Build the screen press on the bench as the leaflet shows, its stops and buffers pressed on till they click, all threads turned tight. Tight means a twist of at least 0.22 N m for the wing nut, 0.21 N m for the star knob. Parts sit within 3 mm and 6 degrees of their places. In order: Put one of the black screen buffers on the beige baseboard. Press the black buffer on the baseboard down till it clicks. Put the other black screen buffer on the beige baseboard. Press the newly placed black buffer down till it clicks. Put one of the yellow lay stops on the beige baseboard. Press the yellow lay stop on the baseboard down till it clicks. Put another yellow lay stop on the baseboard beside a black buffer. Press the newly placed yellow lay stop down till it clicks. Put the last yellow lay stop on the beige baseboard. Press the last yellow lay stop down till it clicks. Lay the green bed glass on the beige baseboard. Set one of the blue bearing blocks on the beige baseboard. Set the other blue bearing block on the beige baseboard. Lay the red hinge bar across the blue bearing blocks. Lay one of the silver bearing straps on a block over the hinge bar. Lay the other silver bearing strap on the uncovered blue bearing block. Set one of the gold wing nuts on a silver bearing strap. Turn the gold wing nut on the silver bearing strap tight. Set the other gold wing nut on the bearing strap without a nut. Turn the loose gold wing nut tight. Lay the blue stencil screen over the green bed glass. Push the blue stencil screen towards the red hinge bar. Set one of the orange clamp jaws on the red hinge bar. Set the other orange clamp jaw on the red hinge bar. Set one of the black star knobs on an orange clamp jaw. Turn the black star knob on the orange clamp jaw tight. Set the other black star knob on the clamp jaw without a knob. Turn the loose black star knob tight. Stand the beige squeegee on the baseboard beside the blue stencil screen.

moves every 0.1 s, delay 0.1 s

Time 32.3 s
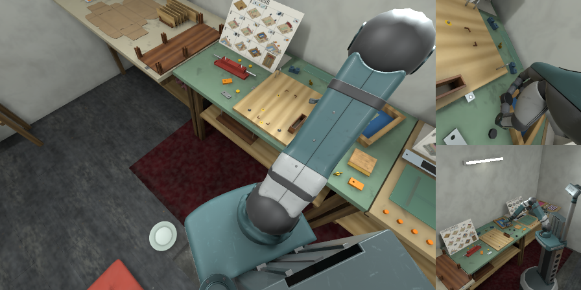C560 R617666389519598493539499592011t517526606i518561608m506544567e565548325

B480500500
B490500500
hold
hold
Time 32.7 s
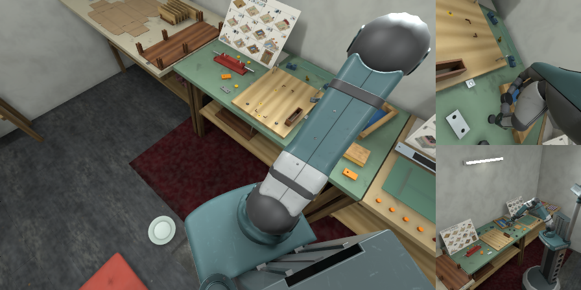C559 R620667392518598492539500592011t517526606i518561608m506544567e569551327

hold
hold
hold
hold
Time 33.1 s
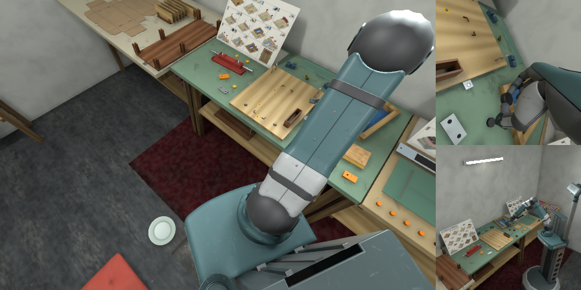C560 R616668388518598492539501592011t517526606i518561608m506544567e563549319

hold
hold
hold
hold
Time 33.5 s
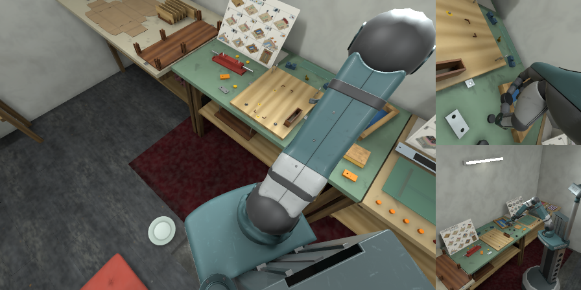C560 R617666389519598493539499592011t517526606i518561608m506544567e566548322

R492504508499498500500
R480505512500495500500
R467508517500492500500
R458510520500491500500
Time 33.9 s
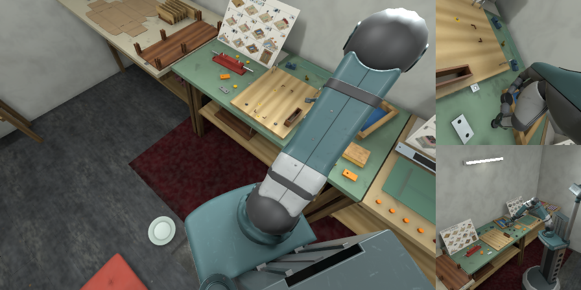C560 R612667392519598493535500594011t517526606i518561608m506544567e565549324

R452511521500489501500
R449512520500489500500
R449512519500489500500
R448512519500489500500
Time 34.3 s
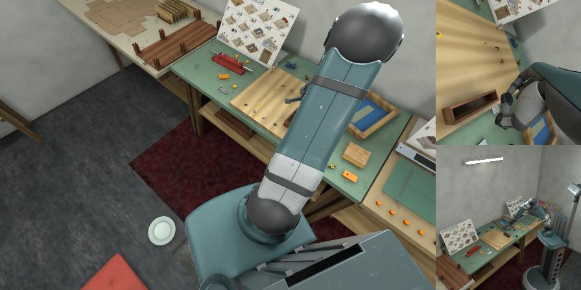C560 R591672398520598496520500598011t517526606i518561608m506544567e556549325

R448512519500489500500i501496498
R449514520500489500500
R450516522500489501500
R450517523500489501500
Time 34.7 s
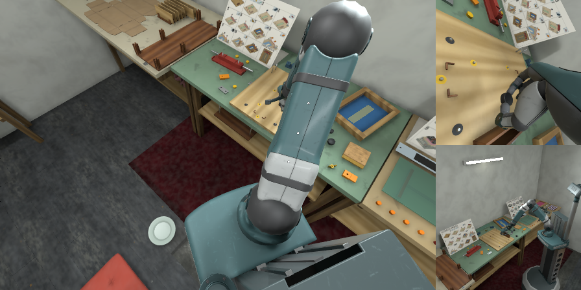C560 R571677406521598499504500600011t517526606i518561608m506544567e550551332

R451517523500489501500t500502500m500501499
R452517523500490501500i501496498m500501498
R454517522500490501500
R457517519501491501500
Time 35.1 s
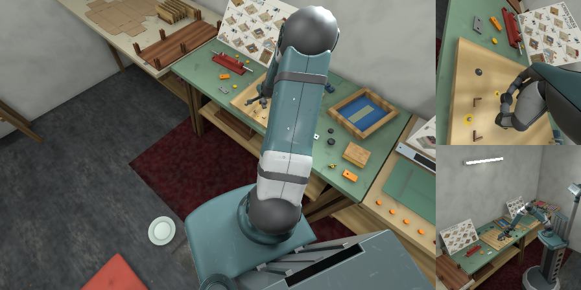C560 R551683416520598502489500599011t517526607i519561608m506545566e542557340

R466515515501493501500
R476512510500495500500
R488507506500497500500i500496498
Rt501500499i500497499m500500501
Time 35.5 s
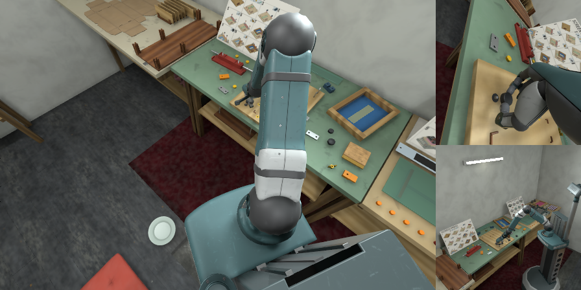C560 R538688420520598504480500598011t517526607i519561608m506545565e535562344

R499501500
Rt500500499m500499502
Ri500497498
hold
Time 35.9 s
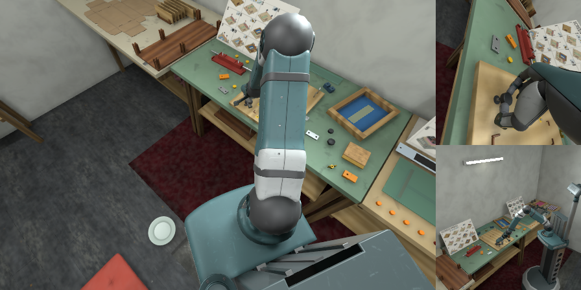C560 R537688420520598504479500598012t517526607i518561608m506544567e534562344

R500501500
R499500499501500500500
R498500498
hold
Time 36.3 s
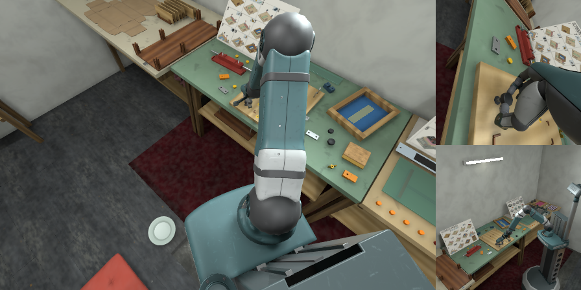C560 R536688419520598505479499598012t517525607i518560607m506544567e534562344

hold
hold
hold
R500505501499500500500
R499508501
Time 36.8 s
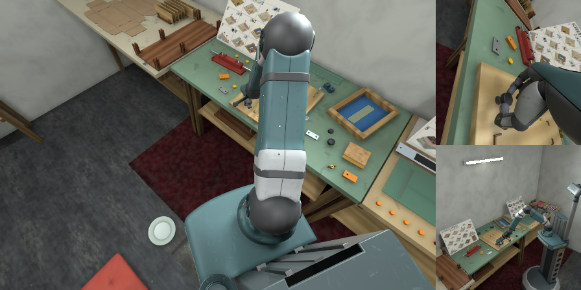C560 R536688419519598505479499598012t517525607i518560607m506544567e533561343

R499510501
R500508501
R501505501
hold
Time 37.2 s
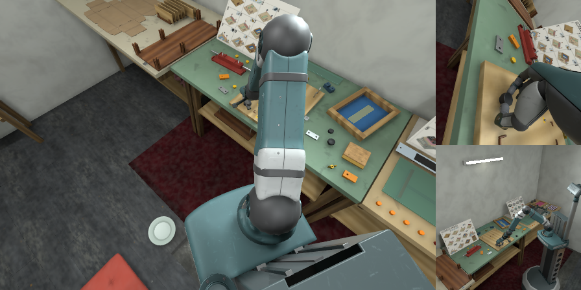C560 R536690419519598504479500598012t517525607i518560607m506544567e533563345

R500502500
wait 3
R501503500
R500504500
R500504501
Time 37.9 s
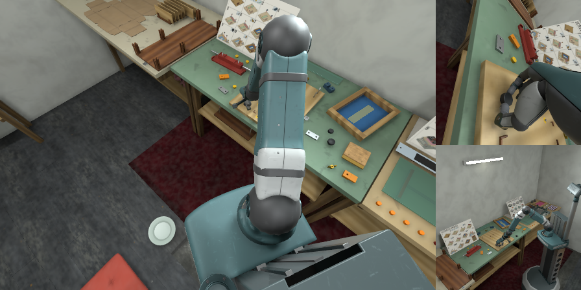C560 R536691419519598504479500598012t517525607i518560607m506544567e533564345

hold
hold
hold
Ri500499500
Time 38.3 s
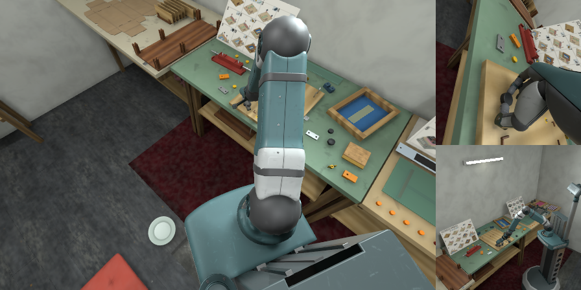C560 R536692419519598504479500598012t517525607i518560607m506544567e533564345

Rt500500499i500499500
Rt500498500i500502500
Rt500495501i500504499
Rt499495501i499505499
Rt499497500i499506500m500500501
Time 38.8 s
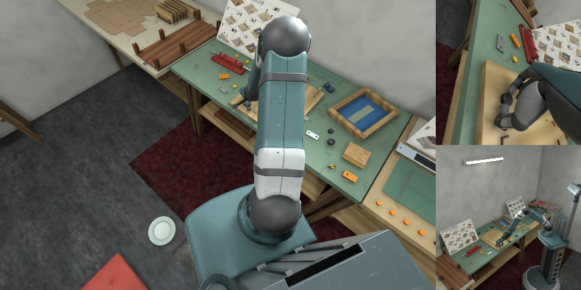C560 R536692419519598504479500598015t517523607i518562607m506544567e533564345

Rt500502499i499505500m500500504
Ri499504501m500500505
R501498500m500500505
R501492500
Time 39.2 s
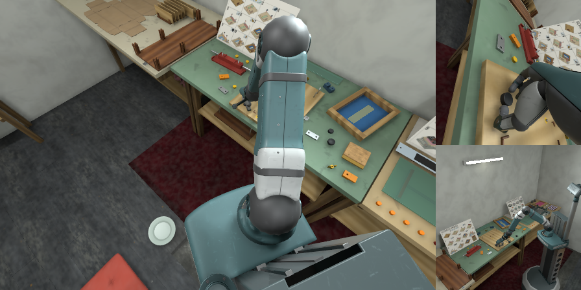C560 R536692419519598504479500598019t517522607i517569607m506543570e533564345

R500491500t500501500m500500502
R500495501
hold
hold
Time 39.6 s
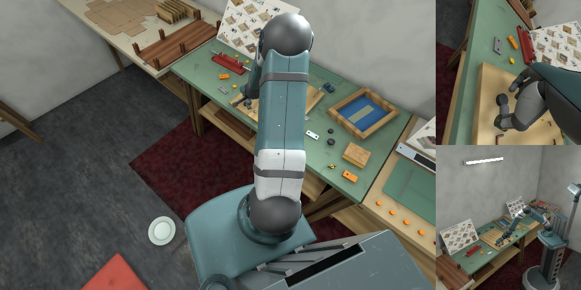C560 R536688419519598505479500598018t517524606i517570608m506543574e533562344

hold
R501502501
hold
R502503501
hold
R501502502
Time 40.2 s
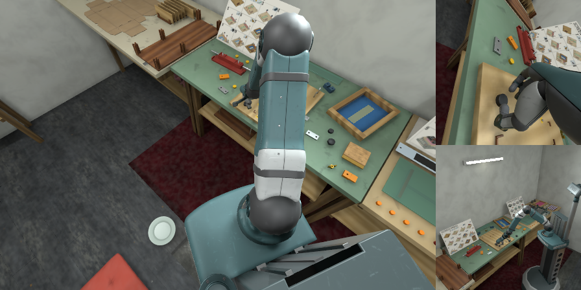C560 R536688419519598505479500598018t517524606i517570608m506543574e534562344

hold
hold
Rt501505500i501495500
hold
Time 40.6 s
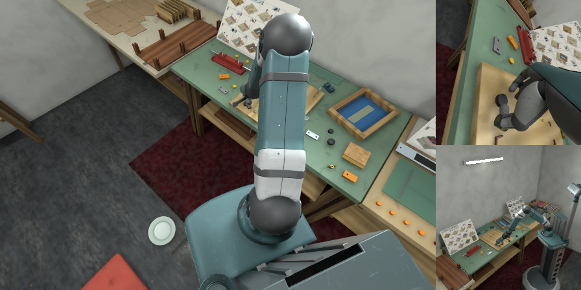C560 R536689419519598504479500598018t517524606i517570608m506543574e533562344

Ri501495500
Rt500502500i500495500
Ri500495500
Rt500502500i500495500
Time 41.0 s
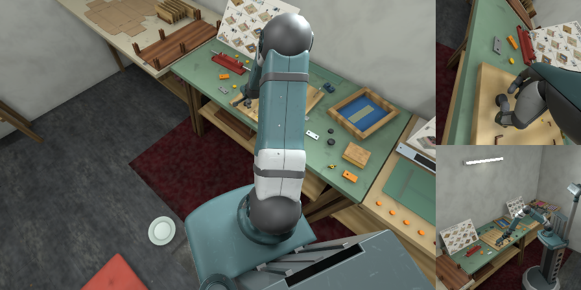C560 R536689419519598504479500598010t518529606i518564608m506543574e533562344

Rt500503500i501495500
Rt500504500i501495500
Rt500504500i501495500
Rt500504500i500495500
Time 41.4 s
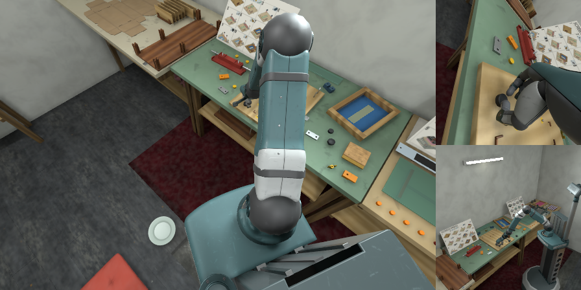C560 R536689419519598504479500598004t517532607i519558608m506543574e533562344

Rt500503500i500495500
Rt500503500i500496500
Rt500503500
Rt500501499i500498499
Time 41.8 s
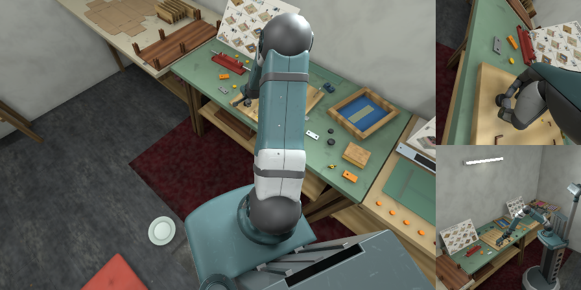C560 R536689419519598504479500598000t517536607i519552608m506543574e533562344

Rt501503498i501495497m500500497
hold
Rm500500497
Rt500501500i500499500m500500497
Rm500500497
hold
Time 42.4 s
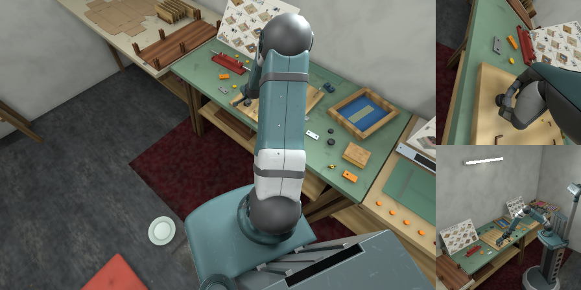C560 R536689419519598504479500598000t518538606i520549607m506543570e533562344

Rt500502499
hold
R500501500
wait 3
R501503498
R502505497
R502507498
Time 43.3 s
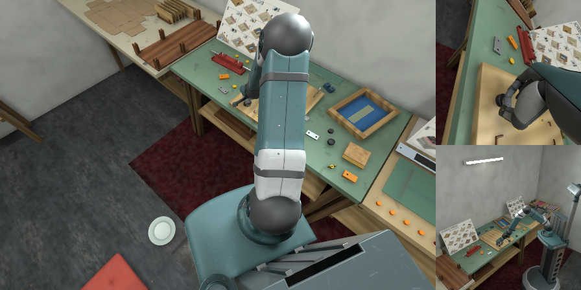C560 R536689419519598504479500598000t518538606i519550607m506543568e533562344

R501509499
R501511499
R501513499
R502513499498499500500t500503499i500497499
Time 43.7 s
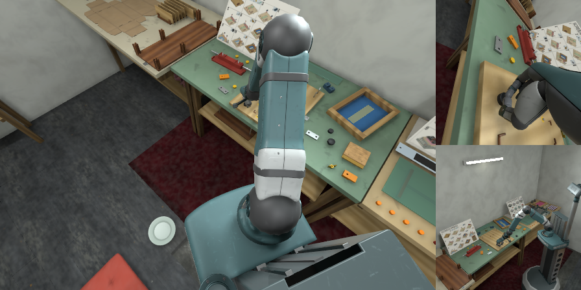C560 R536689419519598506479499598000t518538605i520550606m506543568e534563345

Rm500501498
hold
Ri500498500m500501498
R506510501
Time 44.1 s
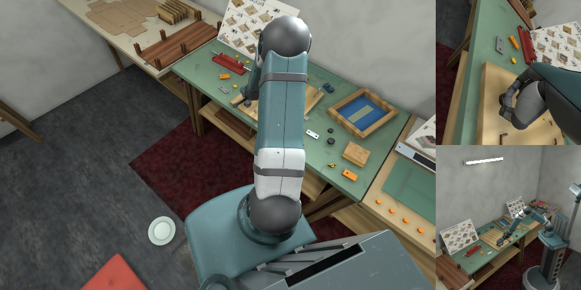C560 R537689422520598505479499598000t517539605i520550606m506544566e536564349

R507502502t500498501i499504502m500500501
R511491501499500500500t500490502i498514503m500500502
R525481498499504501500t499486501i498516501m500498505
R539478491499508503500t499486501i498517500m500500504
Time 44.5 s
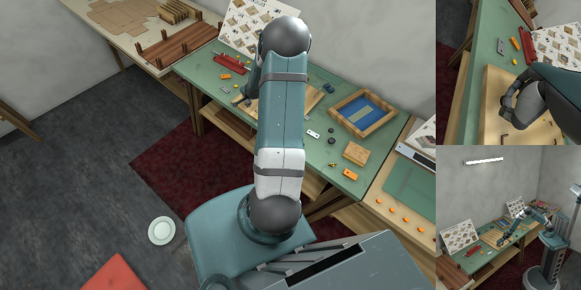C559 R538687422520598504479500598000t517536606i519554608m506544567e538563350

R550482485500512503500i499511499m500500506
R556488482500514503500t500496500i499506500
R560491480500515503500
R561494478500516503500
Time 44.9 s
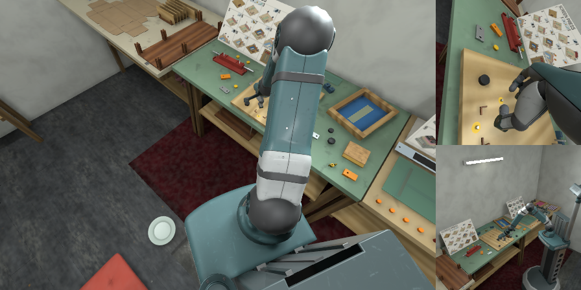C559 R553680416517599501495500600020t517523607i517571607m506544573e544556343

R560496477500516503500
R559497476500516503500
R557497476501516503500
R556498475501517503500
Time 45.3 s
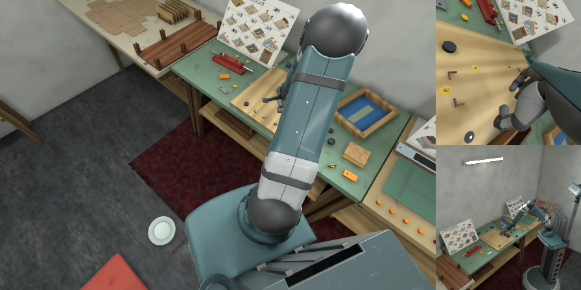C560 R574678405512599498518500598020t517522607i517572608m506544574e551553334

R556499475501517502500
R555501474501516502500
R555503476501516502500
R556506478501516503500
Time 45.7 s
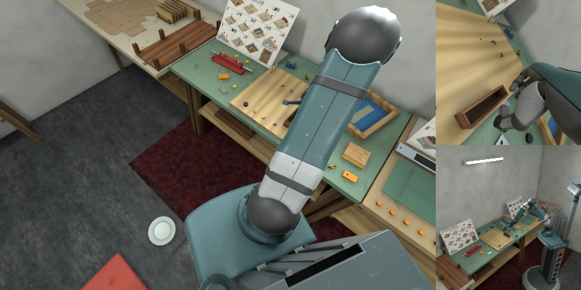C560 R595677394507600498541499591020t517522607i517572608m506544574e559551327

R557508479501516503500
R557510479501516502500
R554514480501515502500
R549517481501513502500
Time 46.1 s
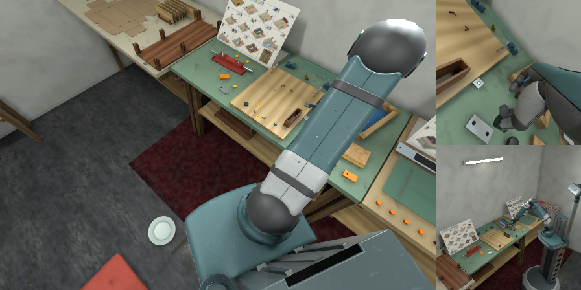C560 R617679386502600498561500579020t517522607i517572608m506544574e570555324

R537519485501509501500
R523518490501506500500
R511512494
hold
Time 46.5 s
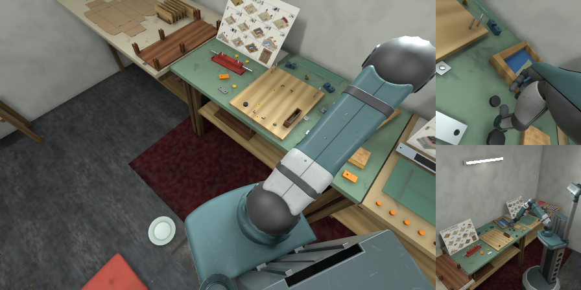C560 R631686379499600500572501569020t517522607i517572608m506544574e578561322

hold
hold
R499509504
R497515507500499500500
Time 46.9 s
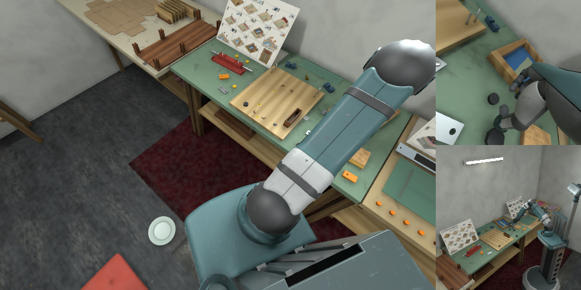C560 R632687378500600500573500569020t517522607i517572608m506544574e579562322

R497519507
R498518505500499500500
R500516502
R500514501
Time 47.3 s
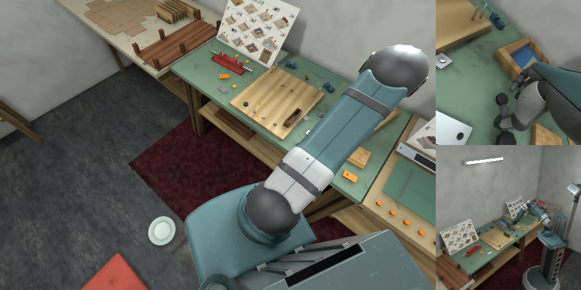C560 R631694380500600500572500570020t517522607i517572608m506544574e581567326

R500510501
hold
hold
Rt500505500i500496501
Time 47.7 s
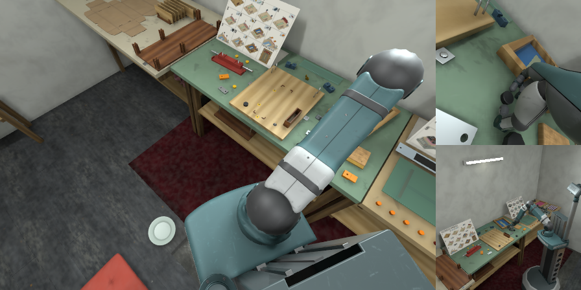C560 R631697381500600500572500570020t517522606i517571607m506544574e582569327

hold
Ri500495501
Ri501495500
Ri501495500
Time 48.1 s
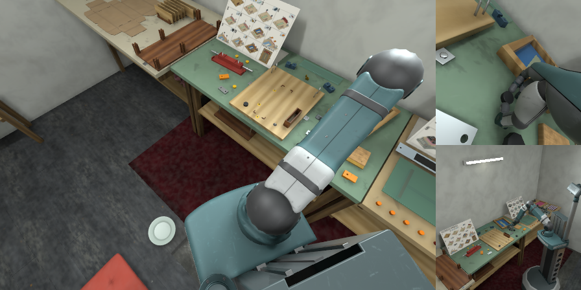C560 R631697381500600500572500570014t517527607i517567608m506544574e582569327

Rt501502500i501495500
Rt501500500i500500501
Rt500500499i500499499m500500499
Rt500502499i500498499m500500497
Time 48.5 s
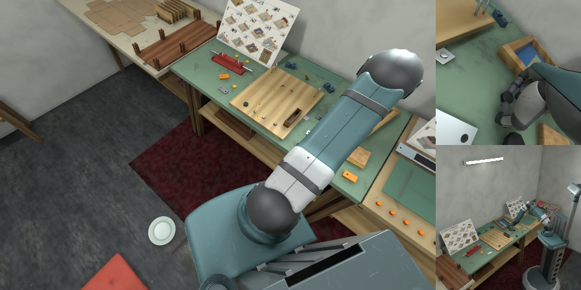C560 R631697381500600500572500570012t517527607i518564608m506544574e582569327

hold
Rt500503499i500497499m500500497
Ri500496499m500500497
Rm500500497
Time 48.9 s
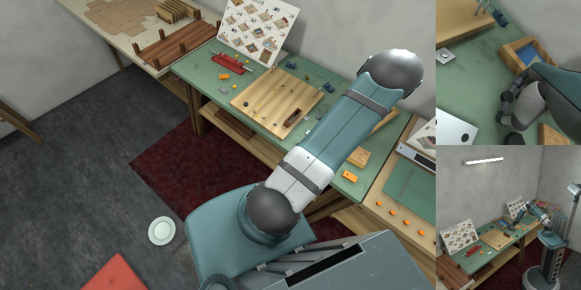C560 R631697381500600500571500570010t517529606i518564607m506544570e582569327

R501500500m500500497
R500491500m500500497
R500480500m500500497
R495467500500499500500t499500500i501497500m500500499
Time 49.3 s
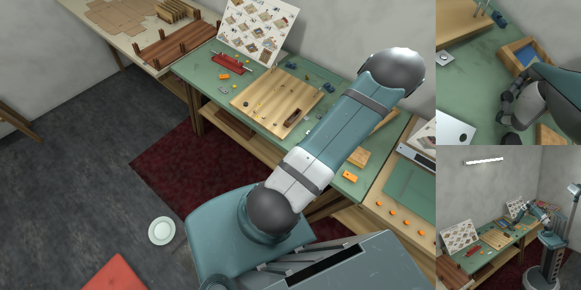C560 R631694380500600500571500570010t517529606i518564607m506544567e581568326

R489459502500498500500
R477458503500496500500m500500502
R466461505500494500500i500497499
R456468506500492500500t501501499
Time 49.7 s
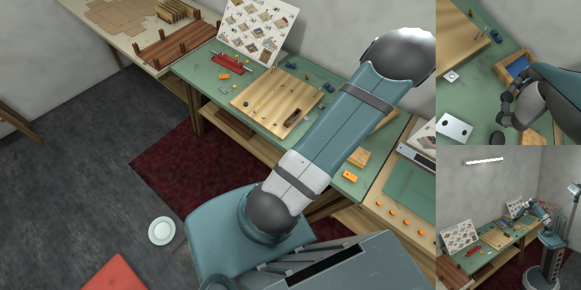C560 R624678381501600500569499573010t517528606i518563608m506544567e574556321

R449476507500491501500t501502499i500497498
R445485508500490501500m500500499
R443492509499490501500t500503499i501495498m500500498
R442500509499489501500
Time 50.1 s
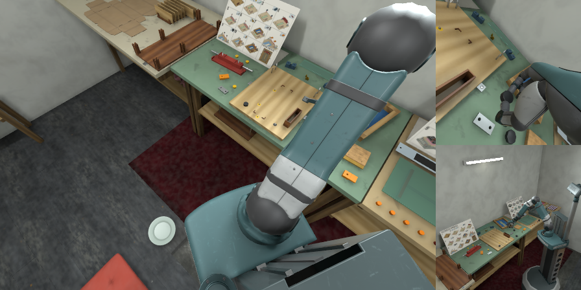C560 R604668383501600501559499581010t518529606i518563608m506544567e561546317

R442506510500488501500m500500498
R443515510500488501500
R447523510500489501500
R455534509500490501500
